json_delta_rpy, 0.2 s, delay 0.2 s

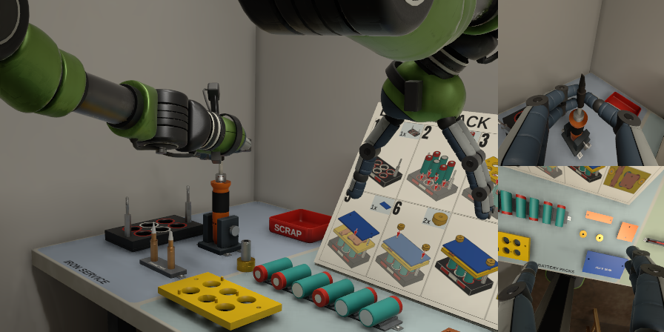R 519 22 1002, 4 2 -100, 44 -90 0, 126, tips 0 -75 146, 12 74 147, -12 74 147. L 543 489 982, 54 77 -34, 82 -57 0, 3, tips 0 11 144, 12 -8 146, -12 -10 146. Base. Camera -47 -471 1178, 55 81 -20, 83 -56 1

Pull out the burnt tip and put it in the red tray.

{"left": {"position": {"x": 0.4, "y": -0.1, "z": 4.7}, "grip": 0.00, "thumb": {"thumb_x": 0.0, "thumb_y": 0.8, "thumb_z": 1.1}, "middle": {"middle_x": 0.0, "middle_y": 1.0, "middle_z": -0.6}}}
